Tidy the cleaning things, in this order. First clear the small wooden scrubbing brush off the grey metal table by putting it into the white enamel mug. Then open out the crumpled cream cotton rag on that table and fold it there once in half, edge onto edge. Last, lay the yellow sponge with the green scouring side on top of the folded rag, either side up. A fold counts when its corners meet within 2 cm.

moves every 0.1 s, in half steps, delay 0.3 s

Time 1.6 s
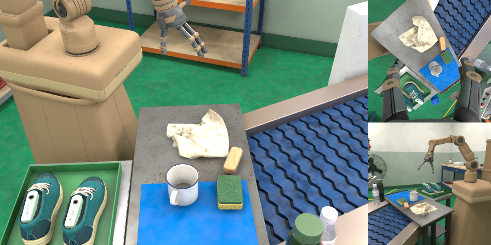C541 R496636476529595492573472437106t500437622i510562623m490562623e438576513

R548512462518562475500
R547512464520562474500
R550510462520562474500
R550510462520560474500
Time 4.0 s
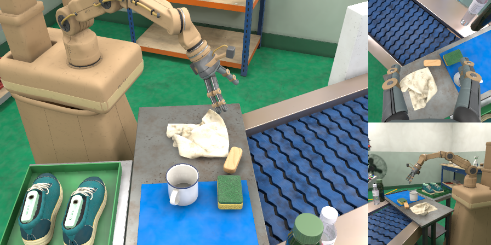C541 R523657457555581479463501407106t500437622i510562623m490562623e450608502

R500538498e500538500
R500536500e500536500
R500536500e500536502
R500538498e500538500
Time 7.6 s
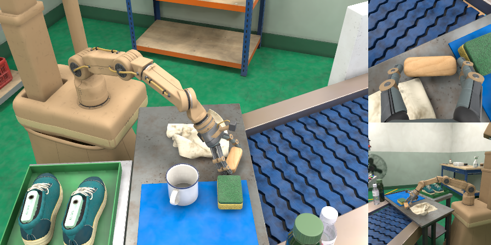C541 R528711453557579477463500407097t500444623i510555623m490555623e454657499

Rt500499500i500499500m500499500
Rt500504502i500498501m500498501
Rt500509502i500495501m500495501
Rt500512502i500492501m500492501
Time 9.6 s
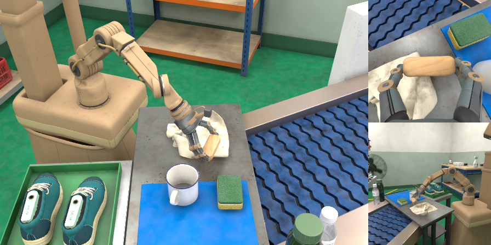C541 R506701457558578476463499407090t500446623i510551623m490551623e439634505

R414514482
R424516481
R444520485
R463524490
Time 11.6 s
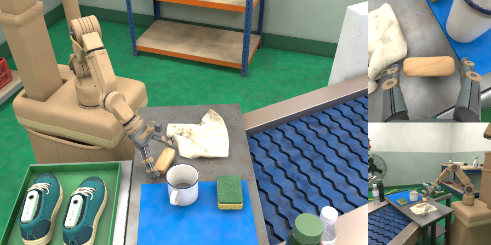C541 R477708453557579476463499407106t500436622i510563623m490563623e426629503

R502480502493482511500t500511500i500489500m500489500
R501484504491474514500t500508500i500489500m500489500
R501488506487464522500t500506500i500489500m500489500
R501490506481456529500t500505500i500489500m500489500
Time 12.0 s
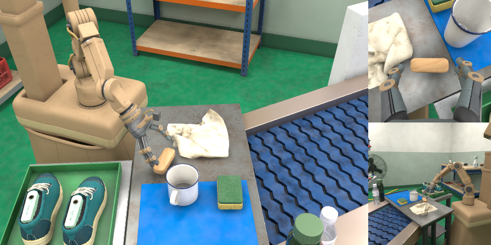C541 R476700454555581479470495405089t500448623i510551623m490551624e424626506

R502490509477446538500t500506500i500489500m500489500
R503490513475436546500t500507500i500496500m500496500
R503492513472432551500t500508500i500496500m500496500
R503496513471432553500t500508499
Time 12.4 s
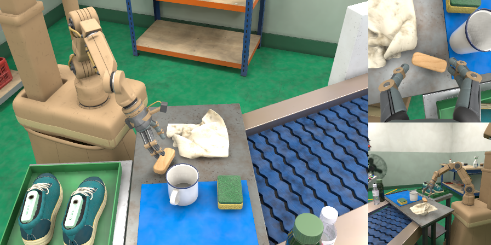C541 R476697456543589484506479402069t500455623i510538623m490538624e426627507

R504496511474440549500t500499499i500496499m500496499
R502496511477450546500t500498500i500499500m500498500
R502498511477456546500t500502500
R504500509477458546500t500505500i500498500m500498500
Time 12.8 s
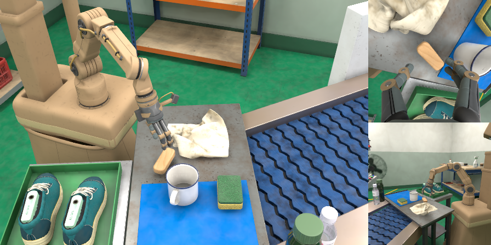C541 R476696459515597479561475425057t500463622i510534623m490534623e433628509

R504500511477460546500t500501500i500499500m500501500
R502498509478464544500t500501500i500499500m500499500
R501498504485478527500t500501500i500501500m500501500
hold
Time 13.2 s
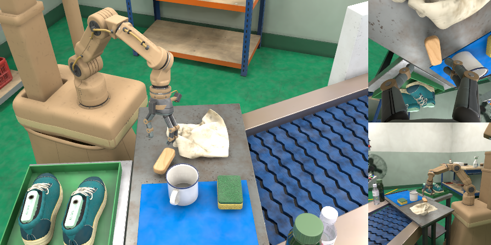C541 R476695461490592463588491454054t500464622i510533623m490533623e440630512

hold
hold
hold
R500502498
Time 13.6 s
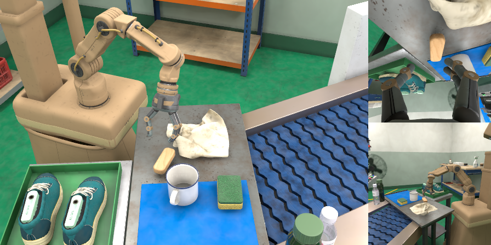C541 R476695462483588456593500463054t500465622i510533623m490533623e442631514

R498502498
R498502498
hold
hold
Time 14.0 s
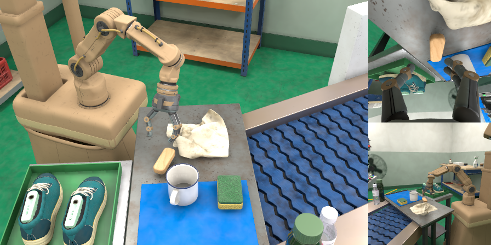C541 R476695462483588456593499463054t500465622i510534623m490533623e442631514

R511524488
R521546480
R519550482
R511546486
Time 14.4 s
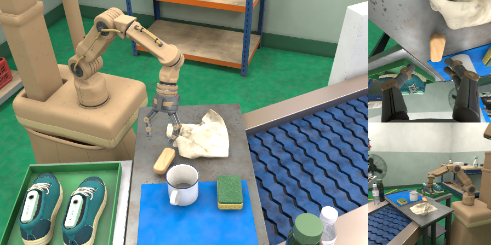C541 R477697461483588456593499463054t500465622i510534623m490533623e443633513

R506542491
R501538496
R498522498
hold
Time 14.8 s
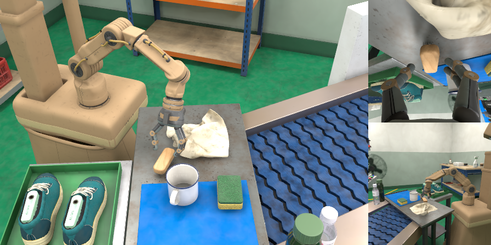C541 R480708458483588456593500462054t500465622i510534623m490533623e448638509

hold
R500500500
Rt500503500i500497500m500497500
Rt500505500i500495500m500495500
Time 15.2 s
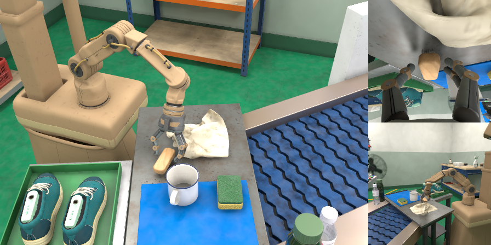C541 R480711458483588456593499462054t500465622i510534623m490533623e449639509

Rt500505500i500495500
Rt500505500i500495500m500495500
Rt500505500i500495500m500495500
Rt500505500i500495500m500495500
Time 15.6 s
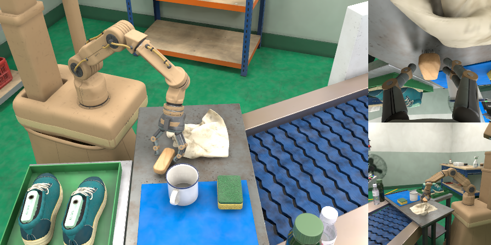C541 R480711458483588456593499463047t500469622i510530623m490530623e449639509

Rt500505500i500495500m500495500
Rt500505500i500495500m500495500
Rt500506500i500495500m500494500
Rt500502500i500499500m500499500
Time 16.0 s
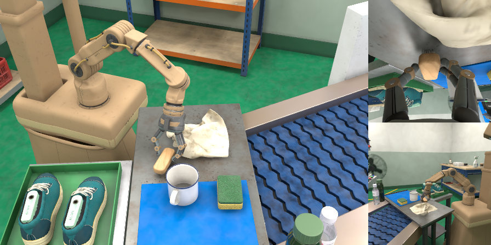C541 R480711458483588456593499462036t500474622i510525623m490525623e449639509

Rt500505498i500496499m500496499
Rt500510497i500493498m500493498
Rt500511496i500492497m500491497
Ri500492498
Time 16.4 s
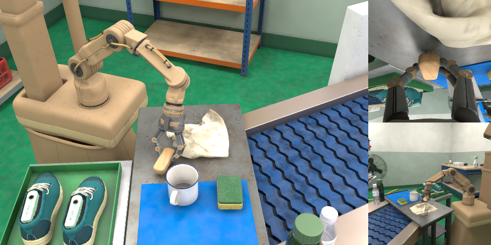C541 R480711458483588456593499462033t500476623i510523624m490523624e449639509

Rt500511497i500491498m500491498
hold
hold
R490476510
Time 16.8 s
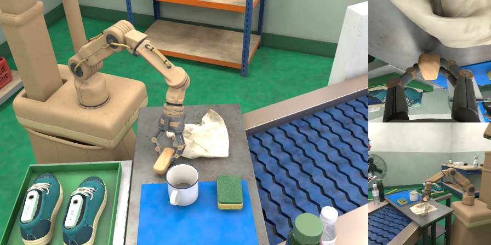C541 R480711458483588456593499462032t500477622i510522623m490522623e449639509

R476452523
R471444528
R474448525
R486468515
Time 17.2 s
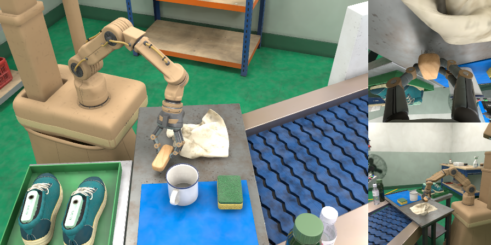C541 R477705461483588456593499463032t500477622i510522623m490522623e445635511

hold
R500500498
hold
R501496496498502498500
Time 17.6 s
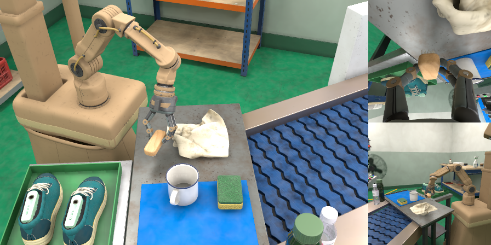C541 R474698465483588456593499463031t500477622i510522623m490522623e441630515

R506480485493518478500
R509464471486534456500
R510458465483540447500
R512460466486542445500
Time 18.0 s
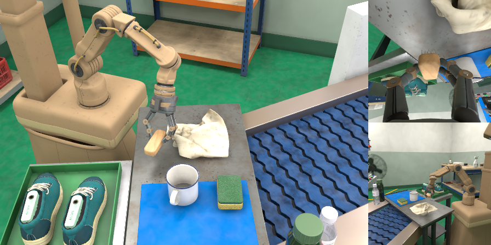C541 R475696463487588455590492457032t500477622i510522623m490522623e439629515

R514464464488542444500
R514466464492542445500
R514468464495542443500
R514470464497540442500
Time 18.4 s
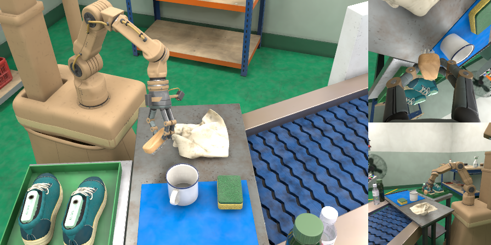C541 R478687455507584446560453435031t500477622i510522623m490522623e433625516

R514472464499540442500
R515474462501540441500
R515478462505538442500
R515480462508536440500
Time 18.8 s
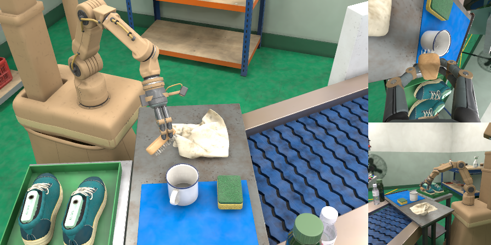C541 R481680447524575439512435425031t500477622i510522623m490522623e429624516

R515484460510536439500
R515486460512534439500
R515488460514532440500
R515490460516530438500
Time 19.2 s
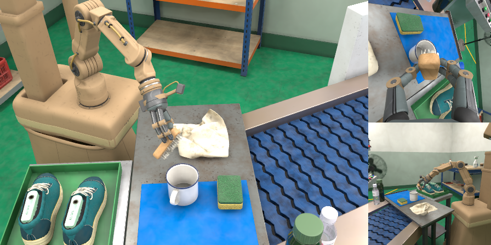C541 R485676439538564434461446425031t500477622i510522623m490522623e429624514

R517494461518528439500
R515498462519524443500
R508500475512516464500
hold
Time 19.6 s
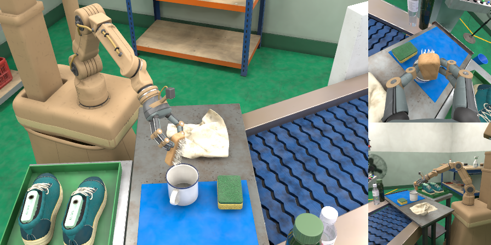C541 R489673430550552430427482434031t500477622i510522623m490522623e430627509

hold
hold
hold
hold
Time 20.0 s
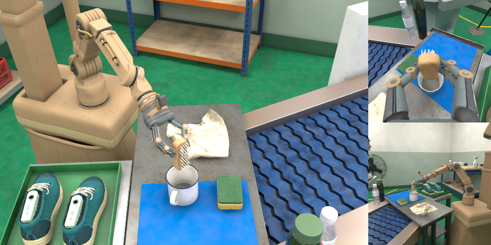C541 R490673427553547430421498439031t500477622i510522623m490522623e430628507

R500502500
R502508500
R504528499
R504548499498500500500e511514486
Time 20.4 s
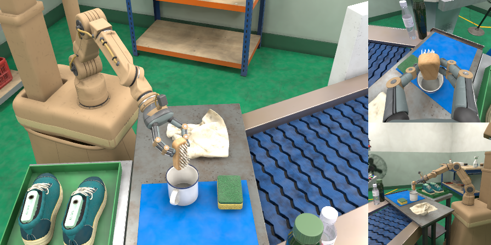C541 R490673427553548430421498439031t500477622i510522623m490522623e430628507

R502560500
R497566497
R500556498
R500538500t500509498i500494499m500493498
